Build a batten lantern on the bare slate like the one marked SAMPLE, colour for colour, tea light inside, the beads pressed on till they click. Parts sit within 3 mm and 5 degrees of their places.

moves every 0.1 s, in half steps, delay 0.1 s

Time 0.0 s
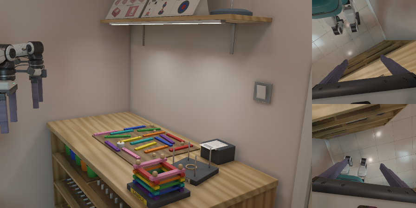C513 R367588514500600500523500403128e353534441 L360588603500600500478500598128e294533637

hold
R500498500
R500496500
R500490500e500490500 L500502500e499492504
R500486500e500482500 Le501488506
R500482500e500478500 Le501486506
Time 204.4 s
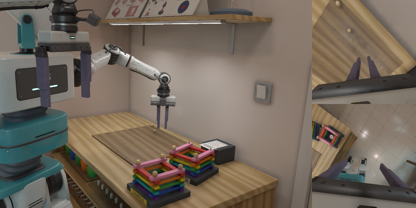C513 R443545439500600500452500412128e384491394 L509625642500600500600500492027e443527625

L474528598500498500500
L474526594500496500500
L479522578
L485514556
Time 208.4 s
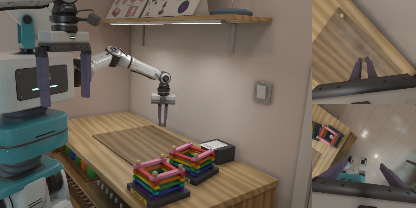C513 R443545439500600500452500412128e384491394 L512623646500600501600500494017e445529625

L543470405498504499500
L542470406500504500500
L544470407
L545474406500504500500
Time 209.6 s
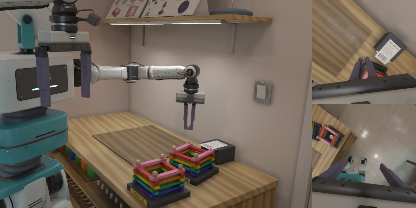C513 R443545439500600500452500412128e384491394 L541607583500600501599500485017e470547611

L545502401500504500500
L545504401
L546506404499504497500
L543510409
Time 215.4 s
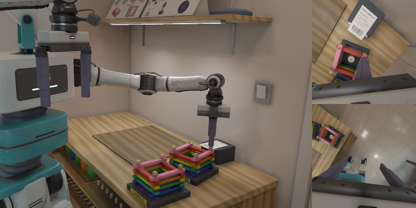C513 R442545439500600500452500412128e384491394 L560612546500600500598500481000e492554576

hold
L500502500
L500510500
L500518500
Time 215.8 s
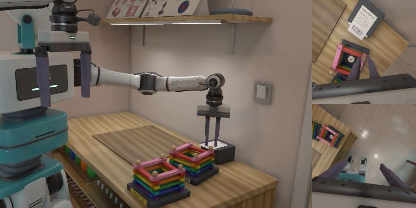C513 R443545439500600500452500412128e384491394 L560612546500600500598500481025e491554576

L500520500
L500516500
L500510500
hold
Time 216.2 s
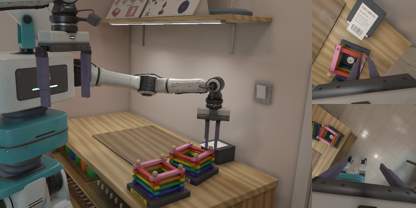C513 R443545439500600500452500412128e384491394 L560616546500600500598500481025e491556576

L500502500
L500502500500500500475
hold
hold
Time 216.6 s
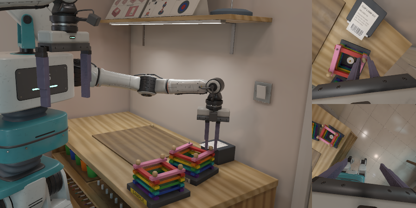C513 R443545439500600500452500412128e384491394 L560617546500600500598500481025e491556576

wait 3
L500498500
hold
L500496500
hold
hold
L500496500500500500510
hold
hold
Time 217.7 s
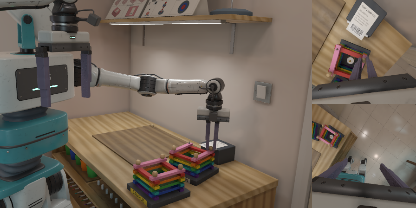C513 R443545439500600500452500412128e384491394 L560617546500600500598500481017e491556576

hold
hold
L500502500
L500494500
L500478500
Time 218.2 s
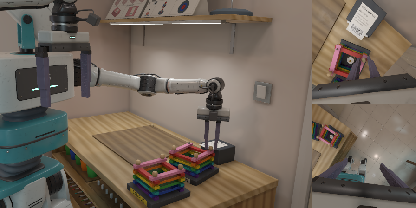C513 R443545439500600500452500412128e384491394 L560616546500600500598500481027e491556576

L495466509501502498500
L488466528503502499500
L477474554503504499500
L467484578504506500500
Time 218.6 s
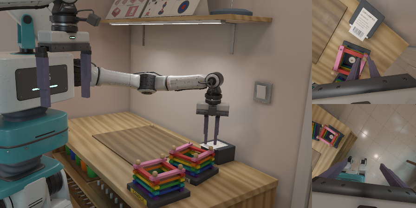C513 R443545439500600500452500412128e384491394 L559610549501600501598499480027e491554579

L460494597507506500500
L458498601505506499500
L457502603505508499500
L458506601507508500500
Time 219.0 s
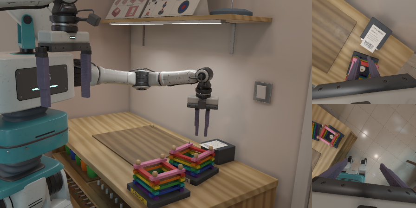C513 R443545439500600500452500412128e384491394 L551608568502600505597499475027e482552596

L458512601507506500500
L457514600505506499500
L457514600505508499500
L458516601507508500500
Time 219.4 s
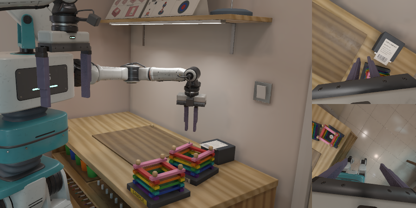C513 R443545439500600500452500412128e384491394 L541610590504599510595499470027e469547612

L458518601507506500500
L459518599505506499500
L459518599505506499500
L458518598505508499500
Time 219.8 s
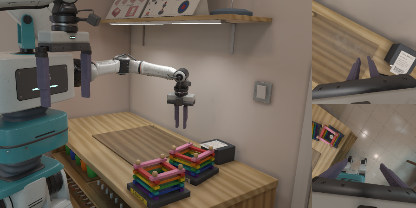C513 R443545439500600500452500412128e384491394 L532614612506599514594500465027e456537621

L457520600507508497500
L458520601507506497500e457472514
L459520599507506497500
L459520599507508497500
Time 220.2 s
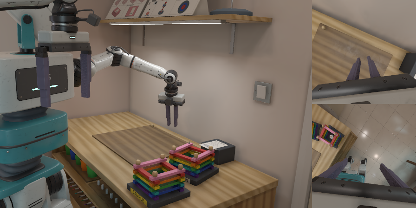C513 R442545439500600500452500412128e384491394 L522619637509598519591500459027e444528625

L458520601507508497500
L459520599507506497500
L459520599507506497500
L458520598507506497500
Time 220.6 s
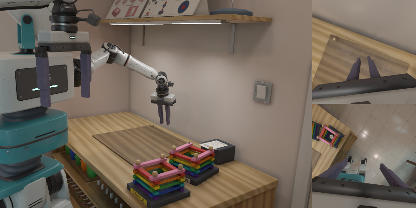C513 R443545439500600500452500412128e384491394 L513623659512597523589499454027e439525626

L458520598507508497500
L459520599507508497500e489522507
L460520597507506497500e493530508
L462522591507506497500e499534506
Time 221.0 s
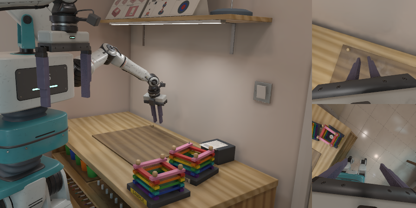C513 R443545439500600500452500412128e384491394 L504628681516595526586499450027e437529627

L468518577505506499500e503532502
L479510555505504499500e503526502
L489506531
L494504515502502501500
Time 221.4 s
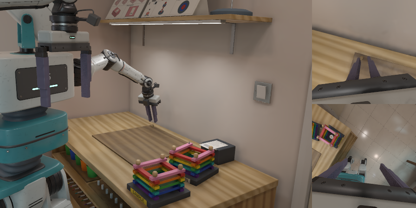C513 R443545439500600500452500412128e384491394 L498631694519594528585499447027e437535628

L496502507
hold
hold
hold
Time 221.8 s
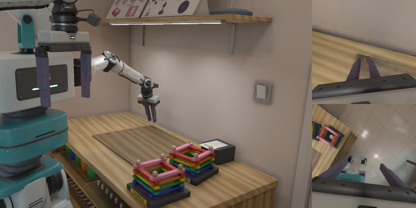C513 R443545439500600500452500412128e384491394 L497631696518594529584500446027e438536628

L500516500
L500532500501498498500
L501534498
L499526497
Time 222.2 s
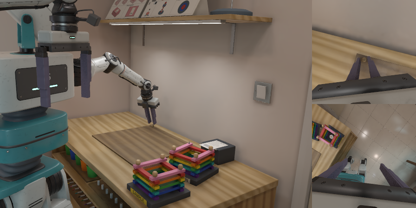C513 R443545439500600500452500412128e384491394 L497636696519594529585500447027e439537628

L500518500
L502512501
hold
hold
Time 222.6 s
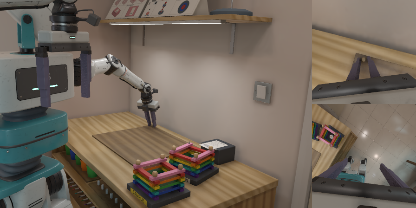C513 R443545439500600500452500412128e384491394 L497639696519594529585499447027e441540627

hold
L498500499501500503473
hold
L500500500500500500500
hold
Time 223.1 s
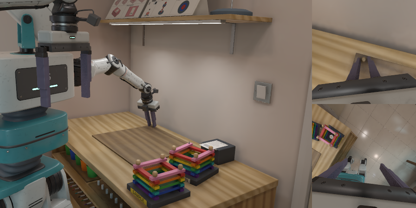C513 R443545439500600500452500412128e384491394 L497639696518594530585501447027e441540627

L500500500
hold
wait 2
L501484498
L502468492
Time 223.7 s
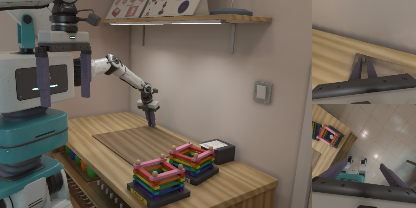C513 R443545439500600500452500412128e384491394 L497639696518594530585500447017e441539627

L506454466
L517446436498498499500
L527446416
L530452406e479442492
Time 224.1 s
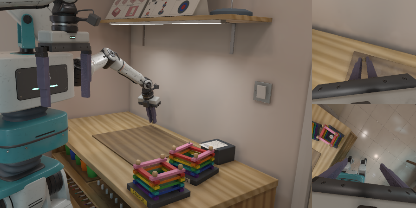C513 R443545439500600500452500412128e384491394 L499630689518594530585500447017e436530628

L532460400500498500500e486454492
L530464399
L530466399498498499500
L530468399497498501500
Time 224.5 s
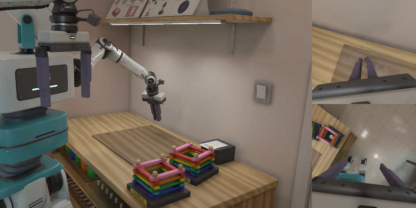C513 R443545439500600500452500412128e384491394 L506620665518593531586501448017e433517625

L531470397497496501500
L529472396
L528474398
L531476397500498500500e522510499
